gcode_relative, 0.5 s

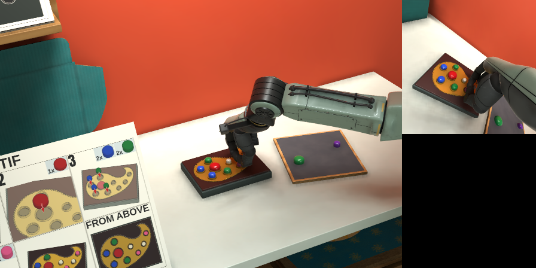R 435 550 33, 0 0 -100, 98 17 0, 0, tips 22 49 126, 26 63 129, 8 54 76, -13 52 68. Camera -843 790 899, 85 -10 -51, -16 -99 -7

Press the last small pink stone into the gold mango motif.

G91 G1 X0.4 Y-0.2 Z7.2
M100 (thumb) -0.1 -1.7 1.5
M100 (index) -0.5 1.4 1.8
